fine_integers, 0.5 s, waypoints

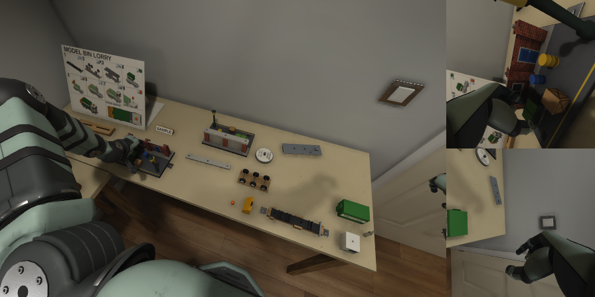R 476 -396 1111, 21 -42 -88, 90 43 1, 15, tips 13 20 105, 13 59 105, 5 36 63, -9 34 55. L 425 547 891, 1 46 -89, -100 2 0, 22, tips 12 -16 105, 13 -63 105, 6 -36 62, -8 -34 55. Base. Head 21 55. Camera 122 27 1568, 54 20 -82, 35 -94 0
47559,-39607,111114,14492,22766,-3507,1479,1268,2017,10456,1310,5872,10538,527,3639,6251,-855,3405,5523,42524,54719,89144,-19317,19713,4725,2164,1212,-1564,10459,1268,-6327,10547,563,-3650,6188,-842,-3401,5518,0,0,0,3607,9514

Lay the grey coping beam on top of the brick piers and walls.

47512,-39640,111124,14494,22765,-3494,1438,1258,1969,10455,1303,5787,10541,525,3648,6270,-853,3405,5533,42445,54702,94069,-19318,19722,4738,2215,1223,-1549,10461,1271,-6367,10545,563,-3731,6110,-843,-3374,5497,5,19,-2,3613,9514
